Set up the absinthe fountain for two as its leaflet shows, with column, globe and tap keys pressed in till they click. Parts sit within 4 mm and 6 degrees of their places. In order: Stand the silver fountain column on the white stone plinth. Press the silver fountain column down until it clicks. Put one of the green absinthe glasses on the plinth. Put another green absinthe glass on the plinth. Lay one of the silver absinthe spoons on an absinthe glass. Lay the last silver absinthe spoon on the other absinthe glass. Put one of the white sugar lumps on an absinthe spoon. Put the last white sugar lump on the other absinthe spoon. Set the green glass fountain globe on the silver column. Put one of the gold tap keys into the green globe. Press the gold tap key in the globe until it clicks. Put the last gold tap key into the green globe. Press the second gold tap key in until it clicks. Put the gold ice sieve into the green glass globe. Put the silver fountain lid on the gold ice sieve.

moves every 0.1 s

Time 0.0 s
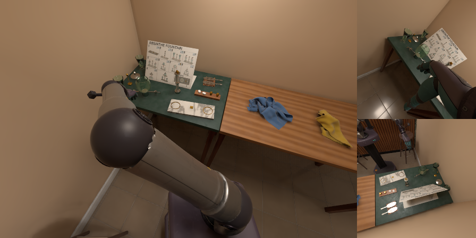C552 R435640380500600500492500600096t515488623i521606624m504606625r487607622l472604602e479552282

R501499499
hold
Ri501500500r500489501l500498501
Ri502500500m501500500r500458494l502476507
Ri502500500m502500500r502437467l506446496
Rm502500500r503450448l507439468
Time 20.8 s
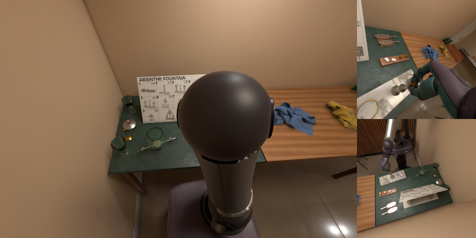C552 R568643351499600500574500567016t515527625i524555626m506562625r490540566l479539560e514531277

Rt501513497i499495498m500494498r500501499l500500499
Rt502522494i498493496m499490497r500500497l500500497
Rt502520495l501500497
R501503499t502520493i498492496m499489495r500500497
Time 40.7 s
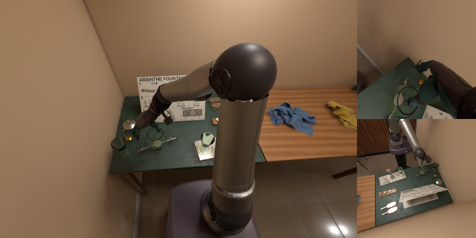C552 R465646342501600499406500466086t515496624i524598626m506597626r490540566l479539559e528536302

R438505497
R438506496
R439508496
R441512497
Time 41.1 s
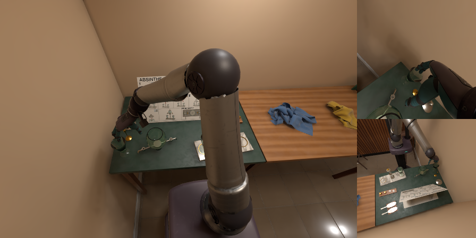C553 R440649341501600499406500466086t515496624i524598626m506597626r491540566l479539559e518541308

R447515497
R457517497e469520512
R470517498e475517509
R482516498
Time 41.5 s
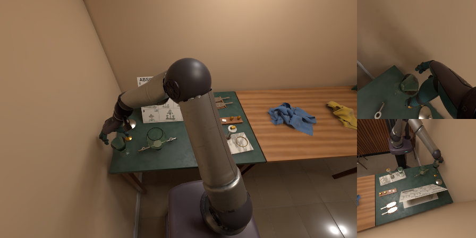C553 R425656340501600499406500466086t515496624i524598626m506597626r490540566l479539559e507548313

R491513499
R497510499
R500506499
hold
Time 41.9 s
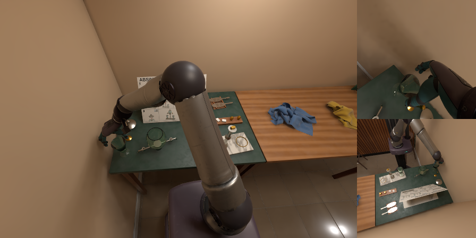C553 R423659340500600500406500466086t515496624i524598626m506597626r490540566l479539559e504551315

R501500499
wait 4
R502499499
hold
hold
hold
R501506500
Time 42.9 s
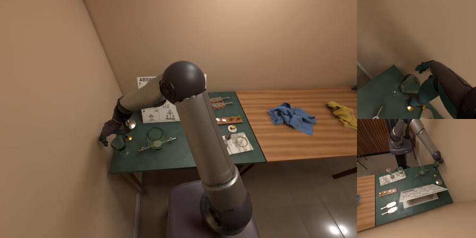C553 R423659340500600500406500466086t515496624i524598626m506597626r490540566l479539559e504551315

R501514500
R501521500
R501522500
R501519499
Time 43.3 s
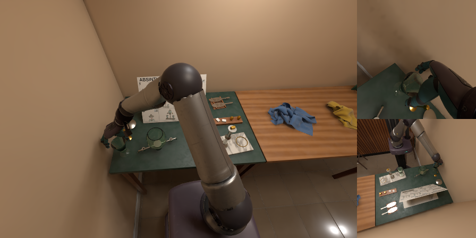C553 R423666340500600500406500466086t515496624i524598626m506597626r491540566l479539559e503555318

R501514499
R501508499
hold
hold
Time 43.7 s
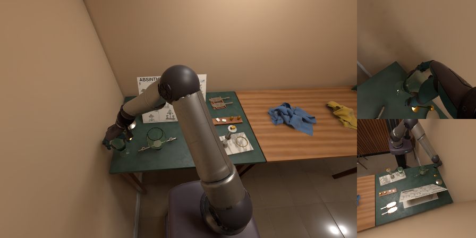C553 R423670340500600500406500466086t515496624i524598626m506597626r490540566l479539559e502557320

hold
Rt500505500i500496500m500495500
hold
Rt500504500i500496500
Rt500504500i500496500m500495500
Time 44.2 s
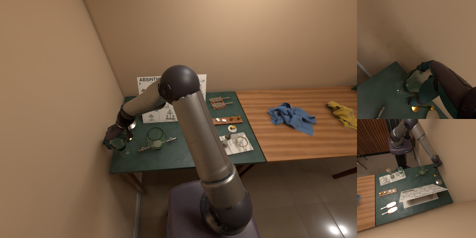C553 R423670340500600500406500466077t515501625i524594626m506593626r490540566l479539559e502557320

Rt500504500i500496500m500495500
Rt500504500i500496500m500495500
Rt500504500i500496500m500495500
Rt500504500i500496500m500495500
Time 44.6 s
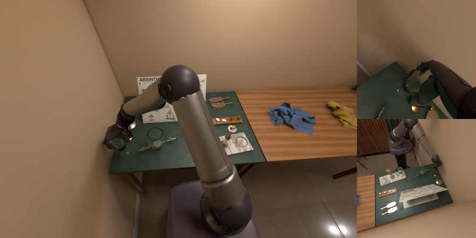C553 R423670340500600500406500466068t515505625i524589626m506587626r491540566l479539559e502557320

Rt500504500i500496500m500495500
Rt500499500i500496500m500499500
Ri500496500
Rt500504500i499500500m500498499
R502499499t500511500i499498500m500495499r500500498l500501498
Rt501517499i499495500m500493499r500500497l500500497
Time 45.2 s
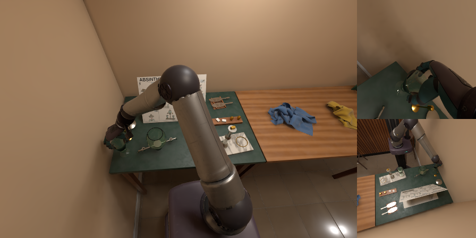C553 R423670340500600500406500466062t515508624i523585626m506584625r491540565l479539559e502557321

Ri500494500m500492499l501500497
Ri500492500m500491499r499500497l501500497
Rr499500497
Rl500500498
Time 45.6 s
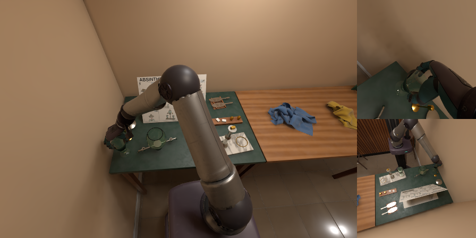C553 R423670340500600500406500466060t515509624i524585626m506584625r490540561l479539555e503557321

Rt500514499r500501497l500500498
hold
Rr500501497l500501498
R501497499
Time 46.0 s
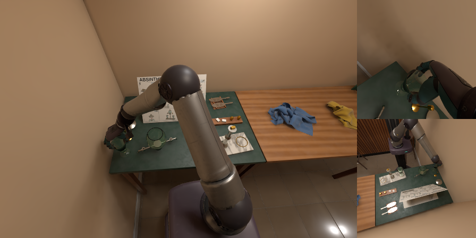C553 R423670340500600500406500466060t515509624i524585626m506584625r490541558l479540552e503557321

R501495499
R501490499r500501499l500501499
R501485499
R502478499
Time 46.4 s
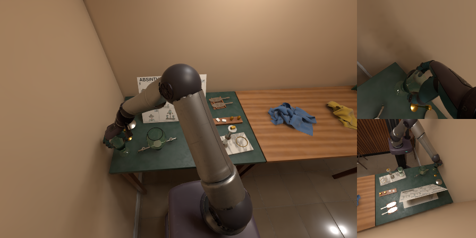C553 R423666340500600500406500466060t515509624i524585626m506584625r490542557l478541551e503555319

R503471500
R505462501
R508456502e510479479
R514450504
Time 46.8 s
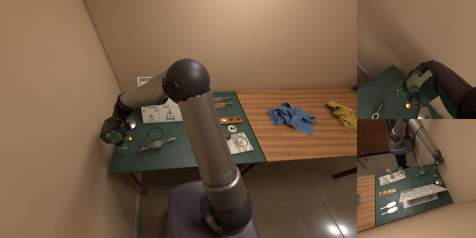C553 R425653341500600500406500466060t515509624i524585626m506584625r490542557l478541551e506549314

R520446505
R528445509
R536446512
R543452514500501500500
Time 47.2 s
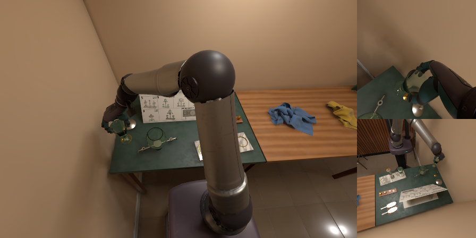C553 R435634345500600500406500466060t515509624i524585626m506584625r490542557l478541551e515541306

R549457516500503500500
R554464517500507499500
R557470519500511499500
R559476520499514500500
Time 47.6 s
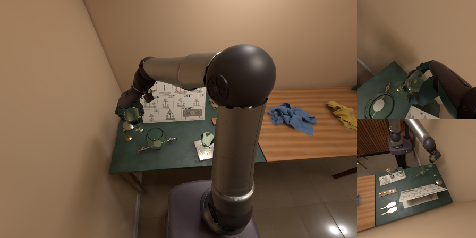C553 R451623351500600501404500473060t515509624i524585626m506584625r490542557l478541551e525534297

R561481520499517500500
R562484520500518500500
R563486519500519499500
R564486517500519500500
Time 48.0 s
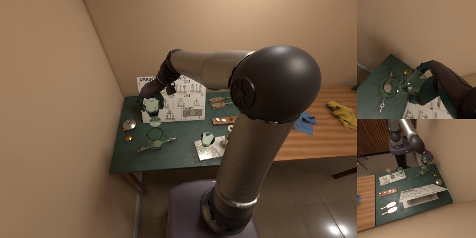C553 R475617359500600500400500497060t515509624i524585626m506584625r490542557l478541551e532531289

R565486516500519500500
R565486513500518500500
R565486511500518499500
R565486509500518499500
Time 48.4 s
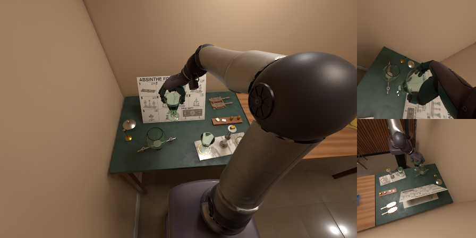C553 R498612364500600500402500520060t515509624i524585626m506584625r490542557l478541551e536529282

R566487507500519500500
R566487504500519500500
R566486502500519500500
R566486500500519499500
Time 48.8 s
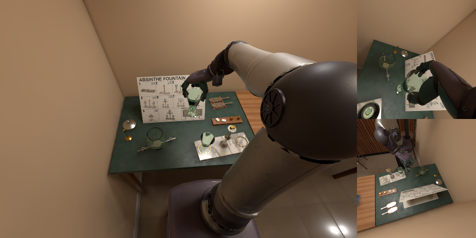C552 R518608366499600500408499540060t515509624i524585626m506584625r490542557l478541551e538528276

R566486498500518500500
R566487496499518500500
R566487494500519500500
R566487491500519499500
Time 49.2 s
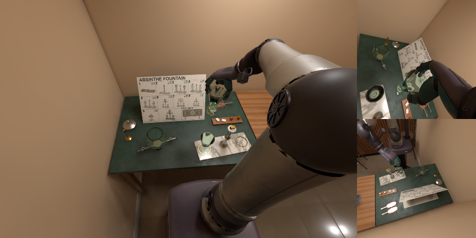C553 R542604366499600500420499560060t515509624i524585626m506584625r490542557l478541551e539528272

R566488490500519499500
R566493489500518500500
R565500489500516500500
R563511489500513500500
